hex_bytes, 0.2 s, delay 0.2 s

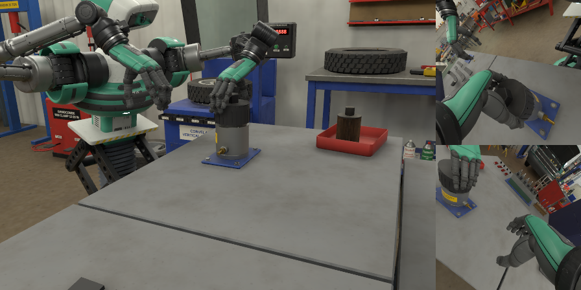R -166 164 847, 1 100 0, 97 -1 -25, 70, tips 15 4 125, 21 89 126, 4 90 125, -12 90 122, -28 91 108. L 30 216 1044, -1 100 0, 86 1 51, 96, tips 17 12 122, 22 -102 126, 5 -97 126, -12 -93 123, -28 -95 107. Base. Camera 369, -1 30 95, 100 2 0

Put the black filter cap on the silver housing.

80080080080080080045D80080080080080080080080080080080080080080080080180D8017FF8067E300080D8277F380A7C97EB8067CD7FF7FF7E27FF7FF7EC7F1800800800
